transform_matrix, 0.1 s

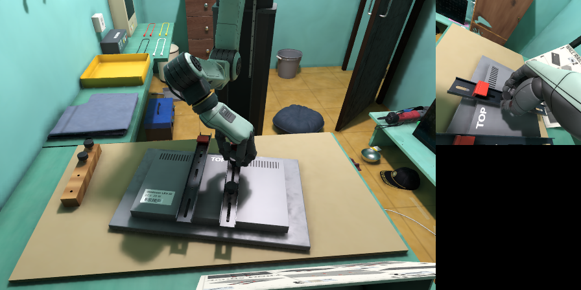R 570 69 105, 0 1 -100, 21 98 1, 21, tips 20 35 149, 31 76 150, 8 75 149, -13 48 79. Base. Camera 1128 142 595, -76 -16 -62, -20 98 -1
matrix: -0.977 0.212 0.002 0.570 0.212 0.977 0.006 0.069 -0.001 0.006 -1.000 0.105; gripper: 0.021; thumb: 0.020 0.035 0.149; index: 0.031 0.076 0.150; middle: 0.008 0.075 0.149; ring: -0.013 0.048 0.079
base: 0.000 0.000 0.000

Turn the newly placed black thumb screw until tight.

matrix: -0.941 0.337 -0.002 0.569 0.337 0.941 -0.001 0.070 0.002 -0.002 -1.000 0.105; gripper: 0.003; thumb: 0.022 0.056 0.142; index: 0.029 0.065 0.146; middle: 0.007 0.067 0.145; ring: -0.014 0.048 0.075
